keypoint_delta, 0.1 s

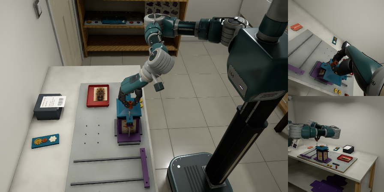R -13 648 592, 1 100 1, -100 1 -9, 10, tips 15 34 124, 24 59 126, 7 60 125, -10 43 56, -22 42 51. Base. Camera 916, 4 71 70, 100 -6 0

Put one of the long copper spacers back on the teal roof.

R496507493490500497510499499t502510497i499494498m500494498r500500500l501499501 B500500500
